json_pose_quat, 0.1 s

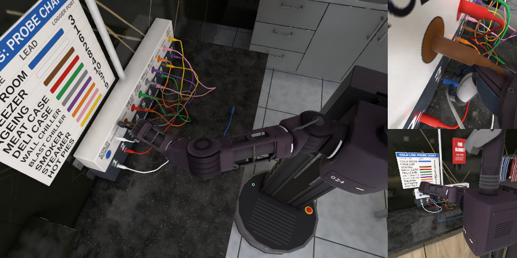R 212 -720 50, 34 -35 -87, -94 -11 -33, 1, tips 13 29 90, 16 47 91, 6 38 53, -9 36 47, -19 35 43. Base. Camera 498 -293 903, -43 -25 -87, -45 89 -3
{"arm": {"position": [0.212, -0.720, 0.050], "rotation": [0.010, 0.701, -0.667, 0.255], "gripper": 0.001, "thumb": [0.013, 0.029, 0.090], "index": [0.016, 0.047, 0.091], "middle": [0.006, 0.038, 0.053], "ring": [-0.009, 0.036, 0.047], "little": [-0.019, 0.035, 0.043]}, "base": [0.000, 0.000, 0.000]}

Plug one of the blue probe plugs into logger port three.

{"arm": {"position": [0.213, -0.721, 0.051], "rotation": [0.016, 0.697, -0.667, 0.262], "gripper": 0.000, "thumb": [0.018, 0.050, 0.077], "index": [0.020, 0.028, 0.077], "little": [-0.018, 0.035, 0.043]}}
